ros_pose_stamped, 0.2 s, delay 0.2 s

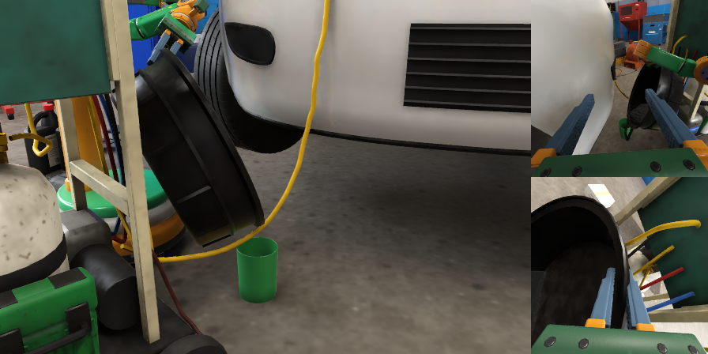R 309 -322 616, -6 -88 -48, -71 -30 63, 14. L 231 137 716, 61 -77 -18, -79 -62 1, 80. Camera 704 -1255 720, -16 93 -34, 99 17 0
right_pose: {position: {x: 0.3094, y: -0.3221, z: 0.6156}, orientation: {x: 0.786, y: -0.348, z: 0.175, w: 0.481}}
right_gripper: {position: 0.0139}
left_pose: {position: {x: 0.2305, y: 0.1367, z: 0.7164}, orientation: {x: 0.693, y: -0.333, z: 0.574, w: 0.283}}
left_gripper: {position: 0.0800}

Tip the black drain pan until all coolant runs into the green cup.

right_pose: {position: {x: 0.3113, y: -0.3220, z: 0.6175}, orientation: {x: 0.788, y: -0.344, z: 0.179, w: 0.479}}
right_gripper: {position: 0.0000}
left_pose: {position: {x: 0.2304, y: 0.1368, z: 0.7165}, orientation: {x: 0.692, y: -0.333, z: 0.575, w: 0.282}}
